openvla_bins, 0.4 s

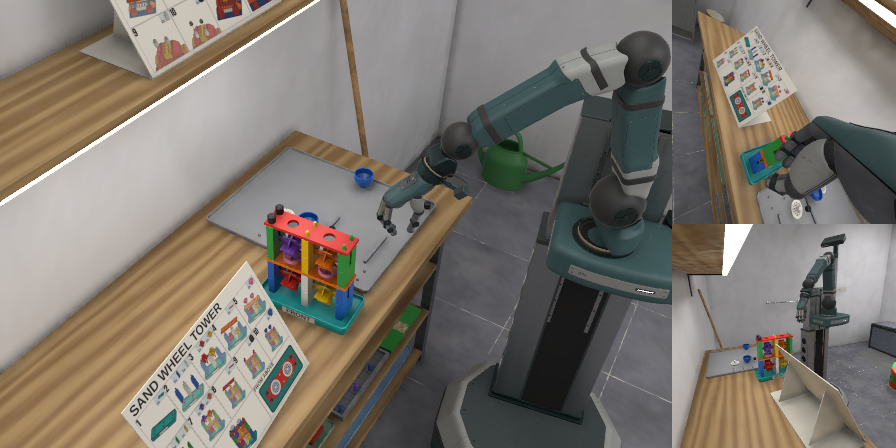R 141 8 1537, 4 75 66, -100 6 -1, 21, tips 16 29 125, 21 64 125, 4 65 126. Base. Camera 1332, 3 -75 -66

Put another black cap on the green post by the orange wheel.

128 128 128 128 128 128 57 128 128 128 128 128 128 128 128 128 37 132 107
